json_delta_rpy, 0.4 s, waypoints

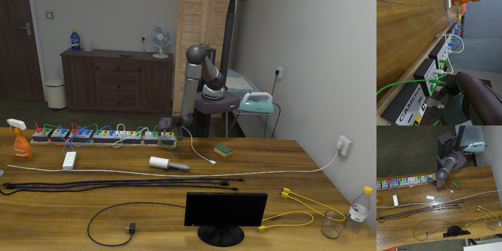R 30 -308 850, -67 33 -66, -44 -90 -1, 5, tips 16 33 124, 16 61 125, 6 45 63, -10 43 56, -22 42 51. Base. Camera 1432 -1001 1647, -77 47 -43, 49 87 7

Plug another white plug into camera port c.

{"arm": {"position": {"x": 0.7, "y": -1.1, "z": -13.9}, "rotation": {"roll": 2.4, "pitch": 2.7, "yaw": -0.4}, "grip": 0.00, "thumb": {"thumb_x": 0.3, "thumb_y": 6.2, "thumb_z": -1.5}, "index": {"index_x": 0.9, "index_y": -6.2, "index_z": -1.9}, "middle": {"middle_x": 0.0, "middle_y": 0.1, "middle_z": 0.1}, "ring": {"ring_x": 0.3, "ring_y": -0.3, "ring_z": 0.1}, "little": {"little_x": 0.7, "little_y": -0.8, "little_z": 0.6}}, "base": {"forward": -0.1, "left": 0.0, "turn_left": 0.0}}
